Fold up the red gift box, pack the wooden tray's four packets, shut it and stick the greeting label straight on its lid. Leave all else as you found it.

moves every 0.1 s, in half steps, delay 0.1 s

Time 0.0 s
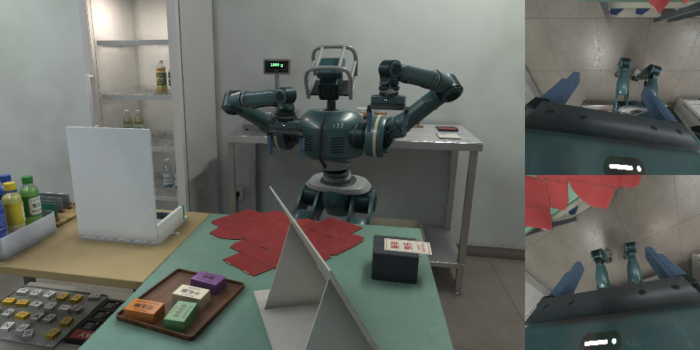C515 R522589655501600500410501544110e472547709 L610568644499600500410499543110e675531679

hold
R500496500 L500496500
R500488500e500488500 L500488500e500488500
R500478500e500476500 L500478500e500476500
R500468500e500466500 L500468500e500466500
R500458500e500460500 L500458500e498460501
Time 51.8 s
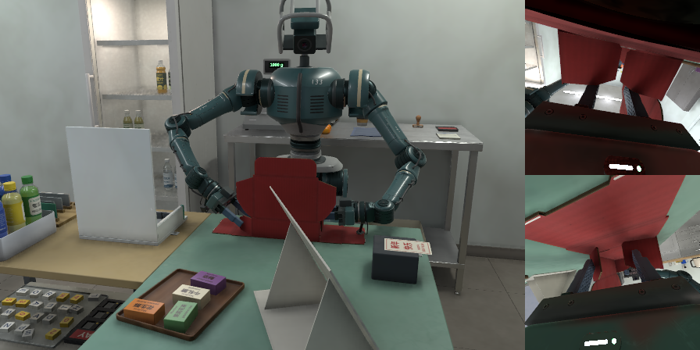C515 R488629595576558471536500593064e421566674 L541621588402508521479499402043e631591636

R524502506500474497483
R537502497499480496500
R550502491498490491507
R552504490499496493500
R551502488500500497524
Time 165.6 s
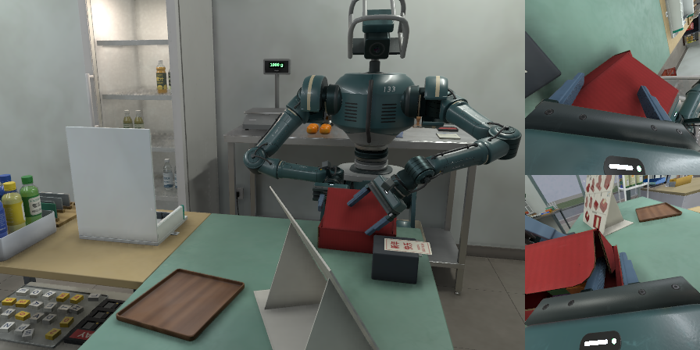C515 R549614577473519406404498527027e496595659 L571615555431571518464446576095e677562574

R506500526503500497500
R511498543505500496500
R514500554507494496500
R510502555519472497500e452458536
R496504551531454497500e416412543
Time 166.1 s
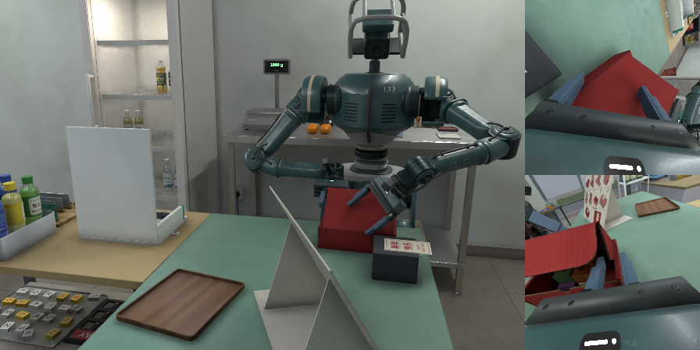C515 R551614586476524406403500525027e495596664 L571615555431571518464446576095e677562574

R451510532543468498500e413392543
R411516513550492500500e429394534
R407512505555506500500
R423506511561512501500
R468490527564518495500
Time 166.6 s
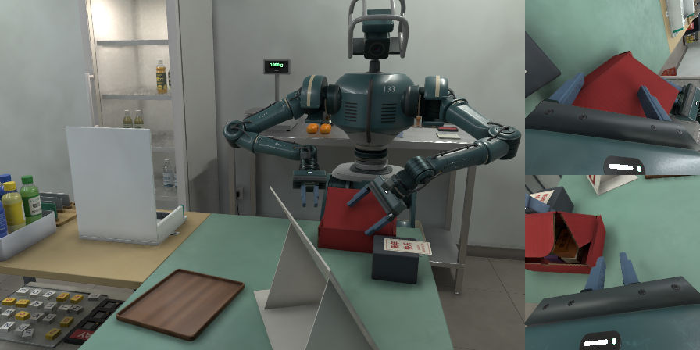C515 R537616594494560420400497505027e476570673 L571615555431571518464446576095e677562574

R518474545567522493500
R551462556570524493500e529496383
R566456559572526491503e544496370
R583452550560526491500e559488368
R597452533542522493508e564464372
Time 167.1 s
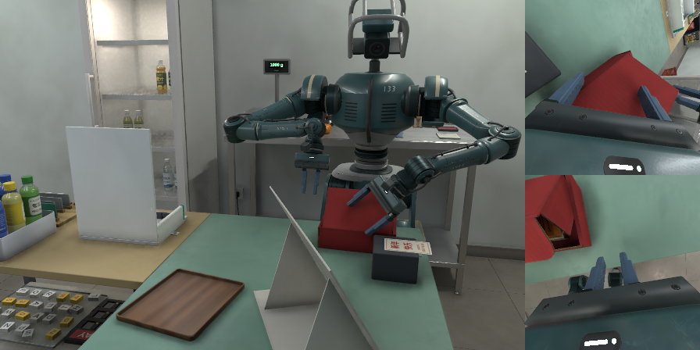C515 R541609605490596473403496524030e479564651 L571615555432571518464446576095e677562574

R603460504510512497500e567438382
R604470474477504501508e575428394
R604478456457498502500e588448406
R605480447449494502504e603456417
R589482453453494501500e591460438
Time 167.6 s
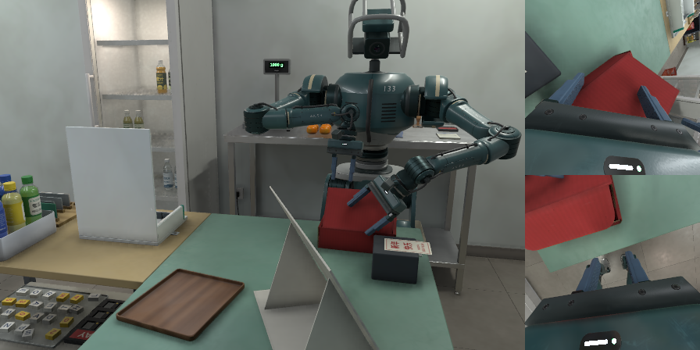C515 R569599604490596474405499532046e500550620 L571615555432571518464446576095e677562574

R567486464463494500500e571476460
R537492479477496501500e544490478
R513496491
R502498499
hold
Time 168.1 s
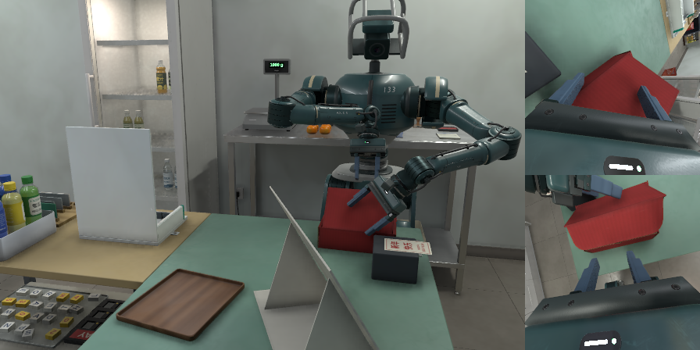C515 R585595596490585448404506528050e517544609 L571615555431571518464446576095e677563574

hold
hold
R500506494497500503500 L502504499
R499514490494500505500 L502506499
R499520483489500509500 L504510499
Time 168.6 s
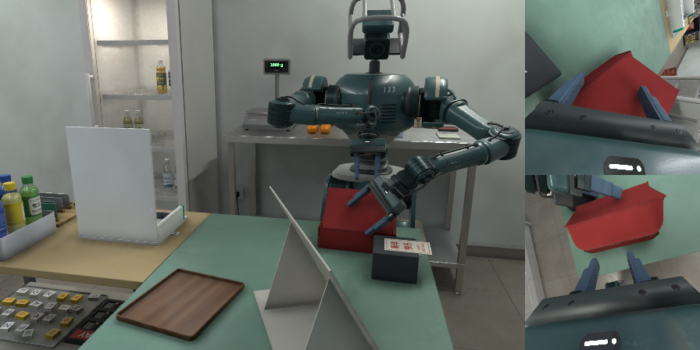C515 R585596595490584447404506528050e517544609 L571615555431571518464446576095e677563574

R499524477486500512500 L506514498
R499524477488500510500 L505514496
R497524479491500508500 L503510497500500500500
R497524481 L502506499
R495524485498500501500 L502504499
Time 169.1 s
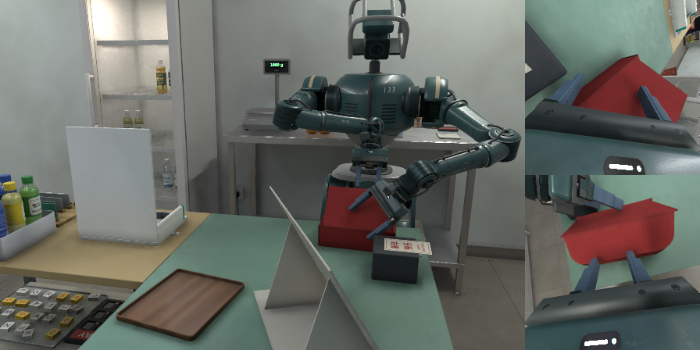C515 R584603589482577439404500528050e522547608 L572618555431570518464446576095e677564575

R494522484 L500504500
R494522484
R494522484 L500504503
R496522483
R494520481
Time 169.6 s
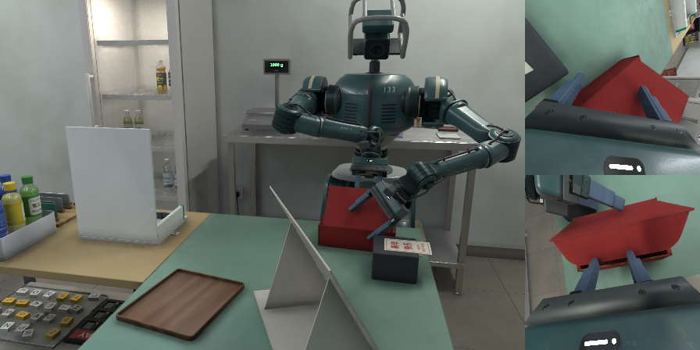C515 R583608585482577438404500528050e521549608 L572618554431570518464446576095e677565575

R495518478e494500502
R494514481e494500502 L500506500
R497516487e498502501 L500512500
R500520500 L501520502
R503520510 L501528504
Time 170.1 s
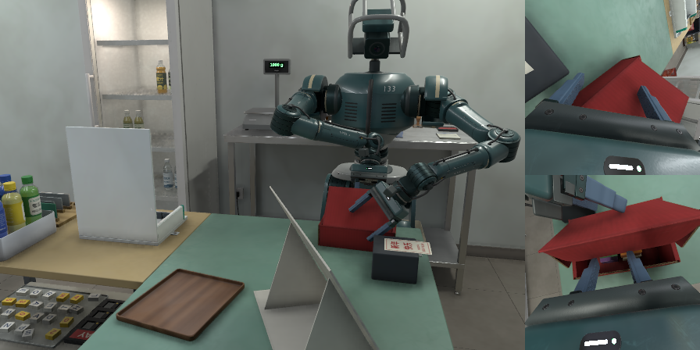C515 R582613581482577439404500528050e520550609 L572619554431570517464445576096e677565575

R497504521496498501500 L501530504
R491484526491500502500 L501528504
R490478525491500502500 L501524504
R490482519491500502500 L503520503
R494490508
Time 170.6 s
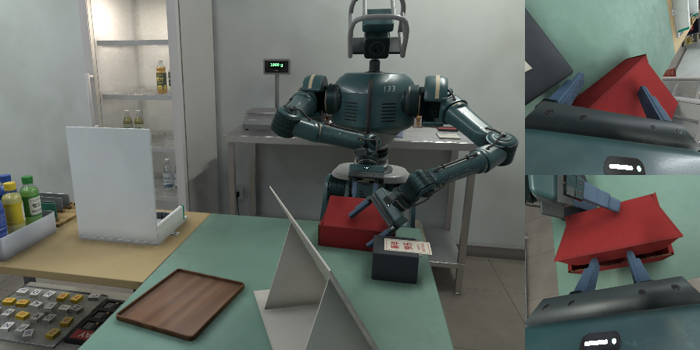C515 R581613587481574435404500528050e521552609 L572624554430569518464445575096e676568576

R497496503
R500498500
R500500500
L501508502497500497494
L500512503
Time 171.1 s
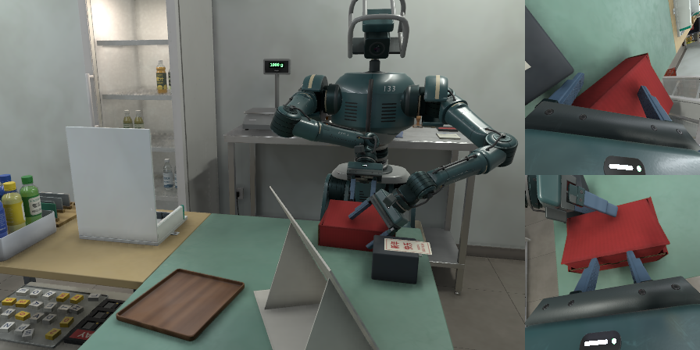C515 R580612588481572433404500528050e521551609 L572624555430570518464445575096e676568576

L500514506497502497486
L499518511
L501520510497500497491
L499520511
L499518508
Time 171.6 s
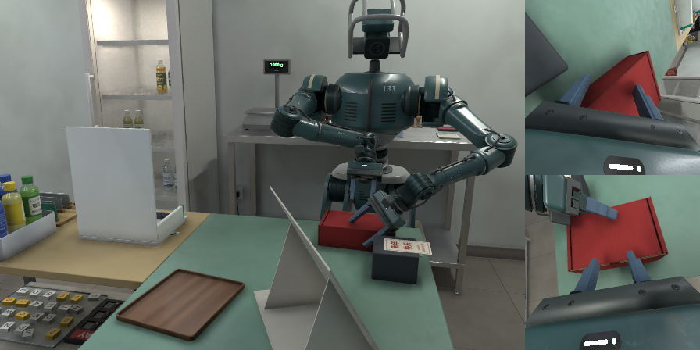C515 R580612588481572433404500528050e521551609 L571626556431570518464445575075e676569576

hold
hold
L501504507e498488494
L501486507
L500460500
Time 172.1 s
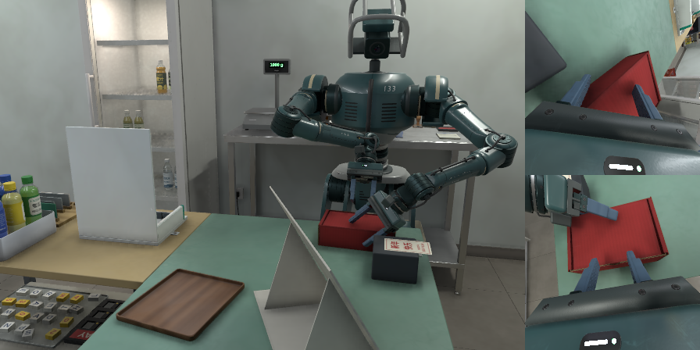C515 R580612588481572433404500528050e521551609 L572626557430569518464444575074e676568576

L502436493499500498500
L517430480504494502500
R496500498 L537434463511486504500
R482494494502498493500 L569450436519476507500e556482516
R464488489507498484500 L593466415528466511491e558494522
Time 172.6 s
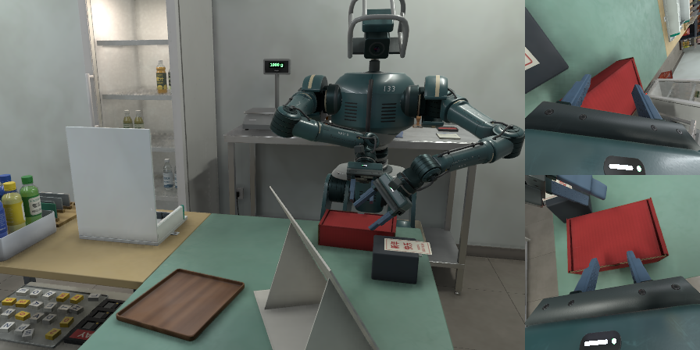C515 R580612588481572433404500528050e520551609 L576611553430569517460442571074e681561575

R441480480509498474500 L601480406530464511500e553498525
R424474476512498468500 L598490408530464511477
R417472476517498464500e371460608 L589496416526466509500
R420472474520496465494e390458615 L583500424522470507480e512504505
R434474469531492468500e429460592 L578502431521474509500e505502503
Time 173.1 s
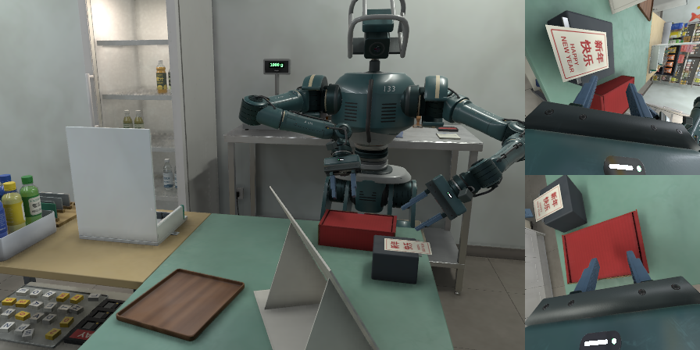C515 R563606583501581441406521527050e491543627 L602605529419558509449423538051e694561581

R452476465542488472488e465482554 L573502438519476507487e501504502
R472480464547484475500e493494511 L559504449515480505500e500500500
R487486469550482481484 L541504465511486504500e497506500
R496486477541484486500 L521500482507492502500
R498490486529488491500
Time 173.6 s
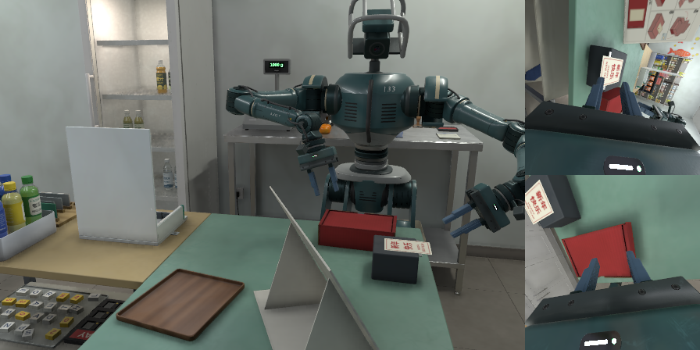C515 R550599573528593476410534527045e482537638 L619605514415552501449415514029e694562581

R499496496515494495500
R500500500504498499500
hold
hold
L493516501503500513500
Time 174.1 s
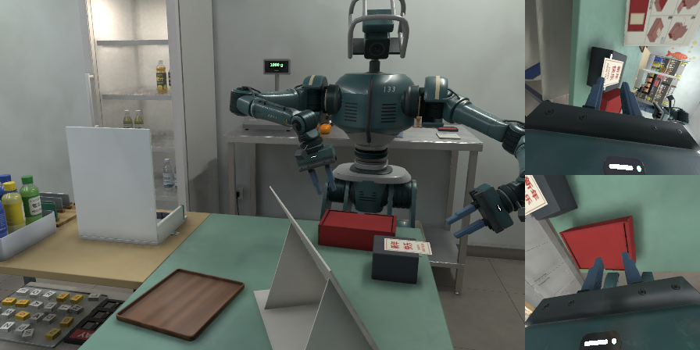C515 R550598571533594490410534527034e485538634 L620605514414552500449415513029e694562581

L484532503506500529496
L474548506510502539500e447576506
L468554509512502545494e416588503
L462546514510502536500e422568504
L456524514506500519497e453540506
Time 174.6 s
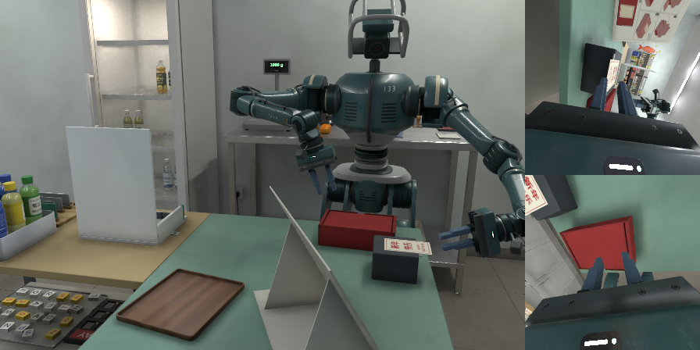C515 R550598571533594490410534527034e485538634 L614616515403523504478403505019e683576582

L462508508501500507500e478520508
L472504508501500502484e491514505
L485500505500500500500e498508504
L496500501
hold
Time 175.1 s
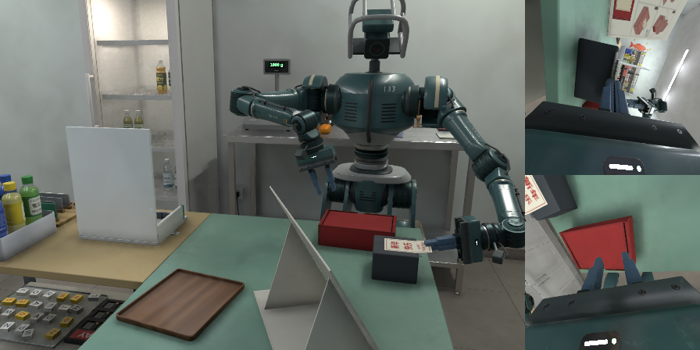C515 R550598571533594490410534527034e485538634 L607618517402517505484401504000e676583583

hold
hold
L506496498
L515490495
L528476492
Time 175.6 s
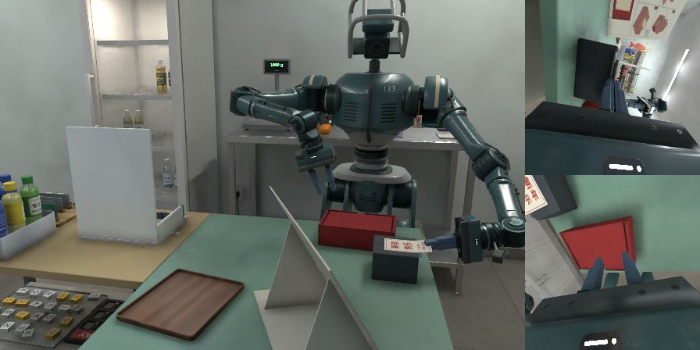C515 R550598571533594490410534527034e485538634 L608617517402517505483402504000e676583583

L535460491
L539444493500496500500
L538438499500490500500
L511458517500480500500
L479482531501472502500
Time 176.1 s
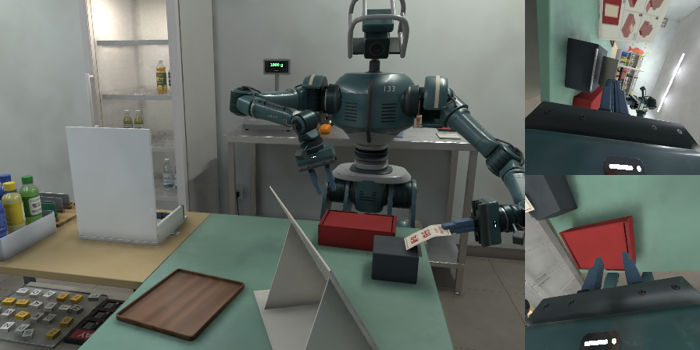C515 R550598571533594490410534527034e485538634 L616605516402518499482402504000e687580586

L466494540500468503500
L463496542498466501500
L457498548498462501500
L452498554498458501500
L449496557500456500500
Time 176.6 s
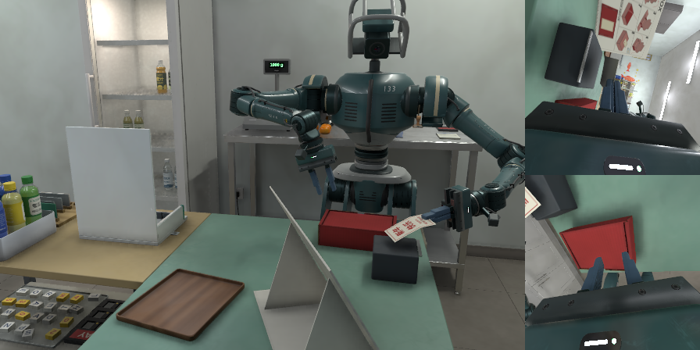C515 R550598571533594490410534527034e485538634 L606604528407518467482402498000e704583601

L450492556500458503500e514458480
L456492553498458504500e494474471
L459500554498458501500e470516481
L451502563500452500500e439574502
L442504573502444499500e400626530
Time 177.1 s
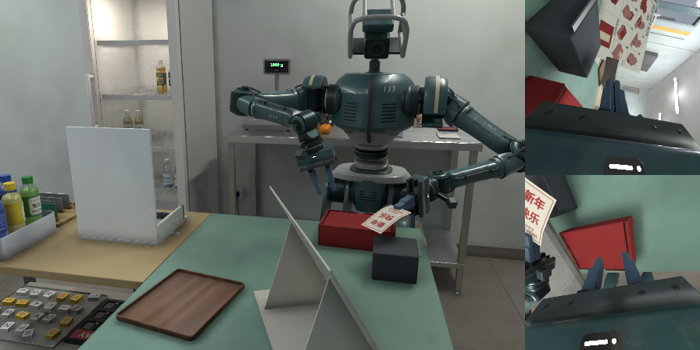C515 R550598571533594490410534527034e485538634 L592603543428516433486401492000e705578598

R500500500 L441502579502438499500e360638549
L444500582500436500500
L444502585500436500500
L445504589500438500500
L459516585500454500500
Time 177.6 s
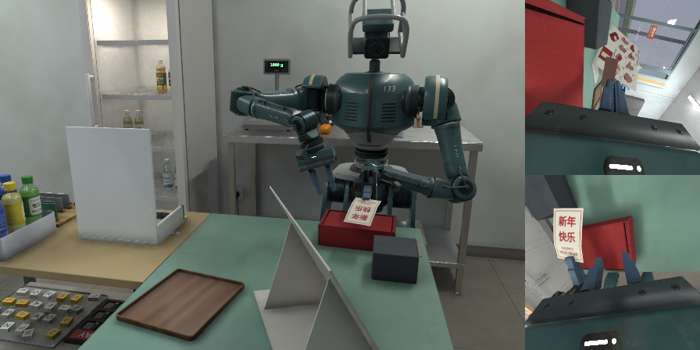C515 R550598571533594490410534527034e485538634 L576604566476517404492402484000e666610612

L484536571501474502500e439516552
L503548550500490503500
L509548535
L506540526500500500500e510506512
L503530516e504500499
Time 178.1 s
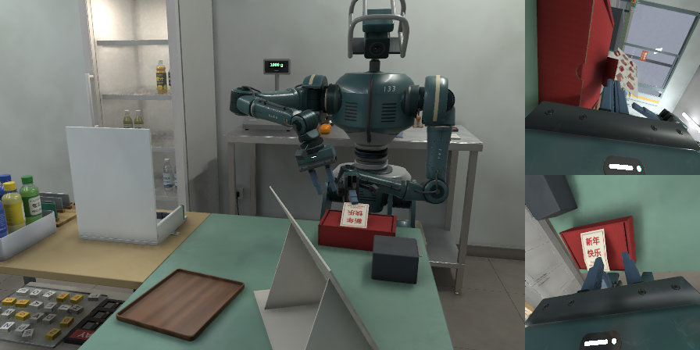C515 R550598571533594490410534527034e485538634 L573614582493517402496402483000e650615626

L502516506e502498493
hold
L500502500
hold
hold
R509508495501500504500 L497500500
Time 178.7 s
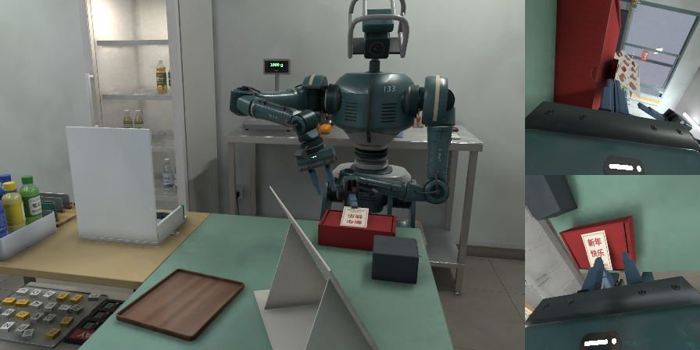C515 R550598571533594490410534527034e485538634 L574617583494517402495402483000e651616625

R519520489503500513500 L494502502500502500500
R536536480507500523500 L493502504500504500500
R549550471509500529500 L493502504500504500500
R555558469509502532500 L494502502
R553558470509502532500 L497500500500502500500
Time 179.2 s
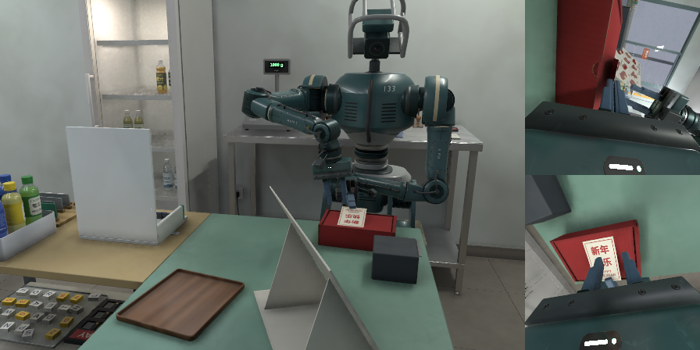C515 R559607566515599496405515528034e497538622 L572617584491517402495402483000e650616626

R539552478505500525500
R519546489503500513500e547514475 L500500500
R506536498
R500526500
R498516501
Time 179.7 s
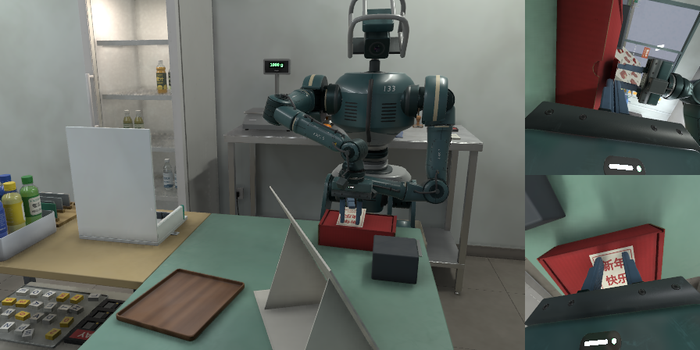C515 R566620562500600501404500530034e514542610 L572617584491517402495402483000e650615626

hold
hold
L501500502500500500510
L501498502500500500508
L500498500500500500508
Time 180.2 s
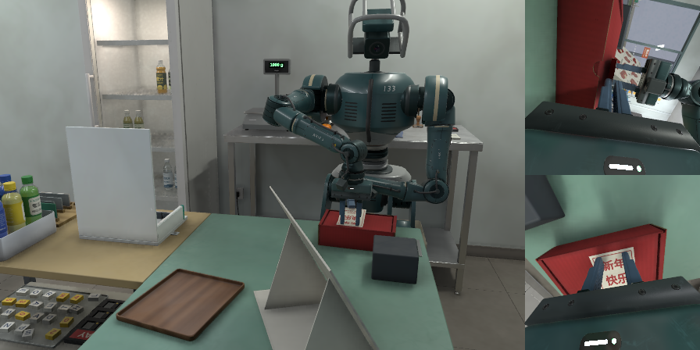C515 R566620562501600500404500530034e514543611 L572617584490517402495402483009e650615626

L500498500
L501498502
L508498509504500499500e505500490
L521498516509504495503e519500489
L546494508512516492500e567496480
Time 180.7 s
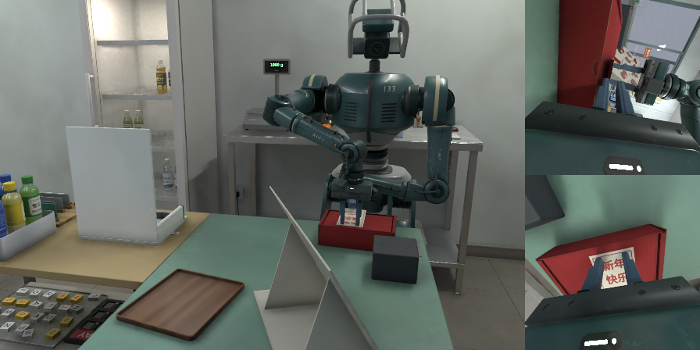C515 R566620562501600500404501530034e514543611 L573617586490519402494402481016e651615625

L571490494515530493506e615484468
L586488477515540490500e650460451
L591486465512544490505e668432454
L591484459512544492500e676412481
L590484460512542492503e670392505
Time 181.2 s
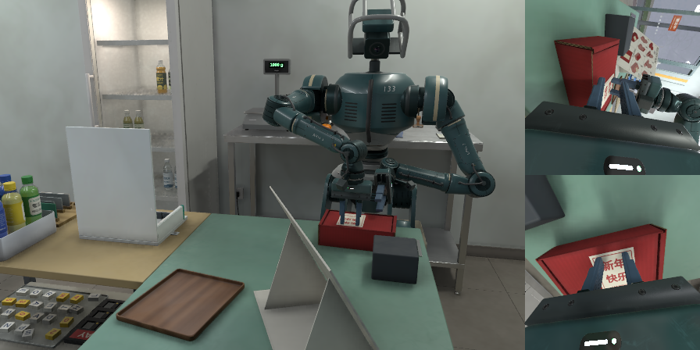C515 R566620562501600500404501530034e514543611 L594613582461533414478406474027e684607615

L576486466509538492500e639380502
L559488476508530494500
L535494486505518496500
L513498491
hold
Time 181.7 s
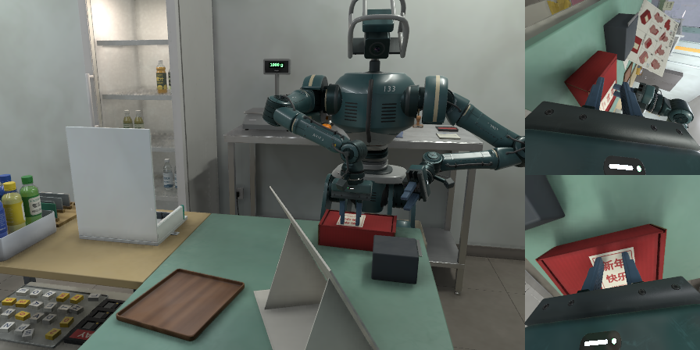C515 R566620562501600500404501530034e514543611 L610610575442541430466409474030e716578615

hold
hold
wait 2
L500504497
hold
hold
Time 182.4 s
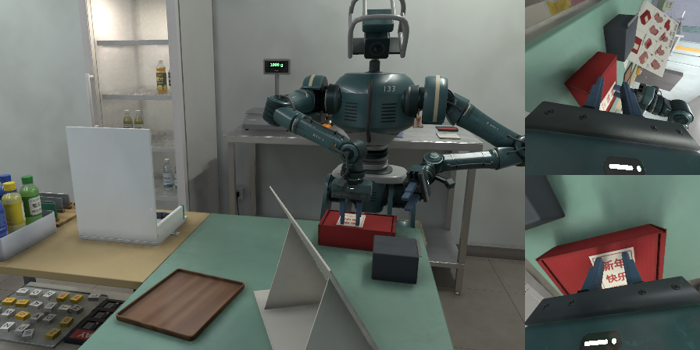C515 R566620562501600500404501530034e514543611 L610610575442541430466409474030e716578615

R500496503
R502486509
R508488528
R512500542
R509514532
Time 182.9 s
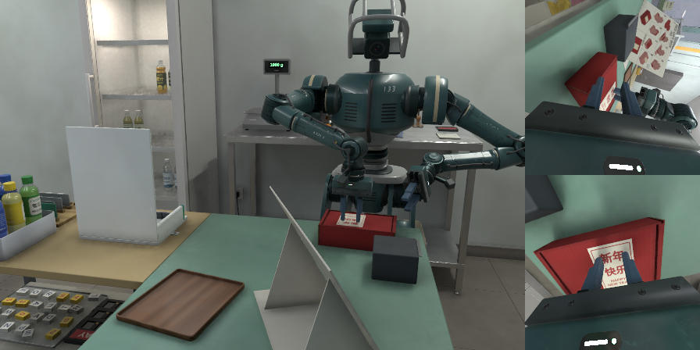C515 R568619567500600500404500529034e513542611 L610611575442541430467409474030e716578615

R502518512 L500500500
R501512502500500500500
R500506500
R501496502
R501484507e499486498
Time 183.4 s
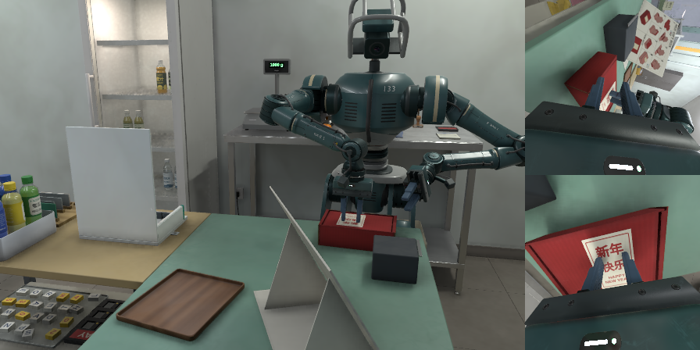C515 R568621569500600500405500530034e512542612 L610610575442541430466409474030e716578615

R508488525e493484504
R512502542e493494504
R509514532e496504501
R503518510e500506500
R500514500
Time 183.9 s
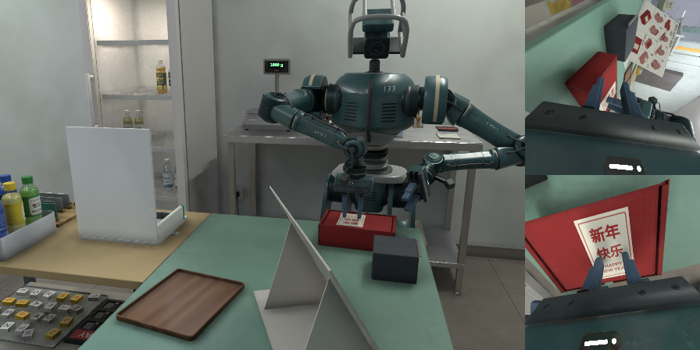C515 R570621576500600500404500530034e510540612 L610611575442541430466409474030e716578615

R499506498
R500494500
R502484506
R508488528
R512502545
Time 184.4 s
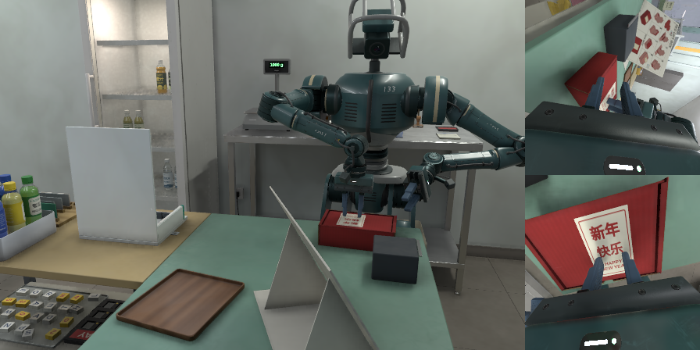C515 R571619577500600500405500530034e510540613 L610611575442541430466409474030e716578615

R509516532
R503522510
R501514502
hold
hold
R500494500
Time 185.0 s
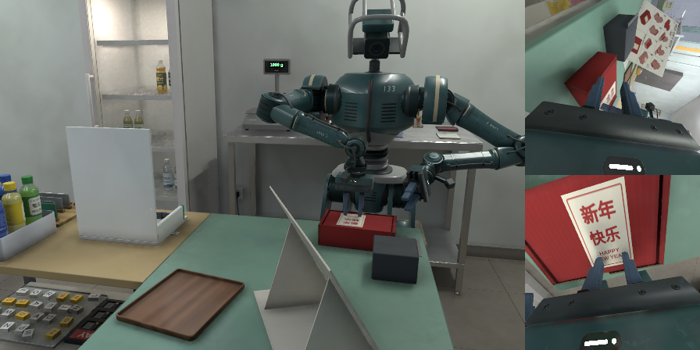C515 R572621583500600500405500530033e509541613 L610610575442541430466409474030e716578615

R499476498500500500505
R485450495499500496500
R465434490498500488509e454462532
R445434481495500478500e429472553
R430440476492500472509
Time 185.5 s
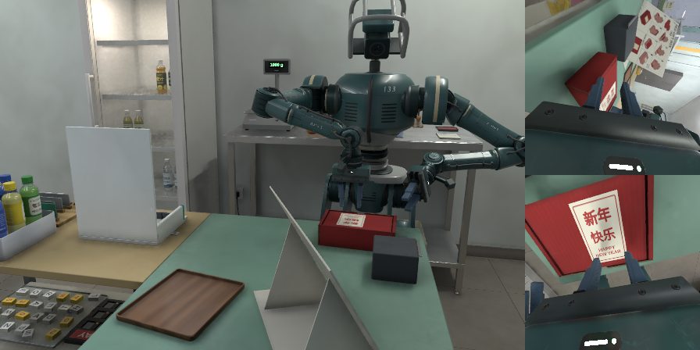C515 R569611582505600499405505530047e504536617 L610611575442541430467409474030e717578614

R423444474491500471500
R425448474492500472505
R441456480493500477500
R457470487496500483500
R478486493
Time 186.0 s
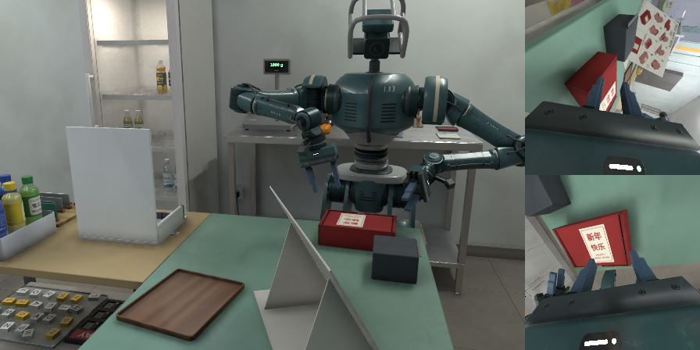C515 R549596575529595491409531528060e484535636 L610610575442541430466409474030e717578615

hold
R502500499
R500500500
hold
hold
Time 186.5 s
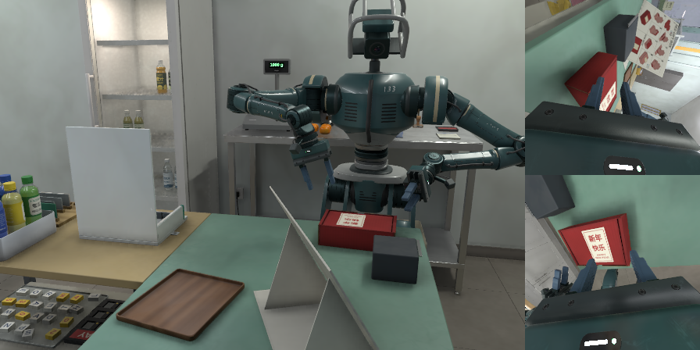C515 R546594574533594490410534528060e482536638 L610610575442541430466409474030e716578615

hold
hold
hold
hold
hold
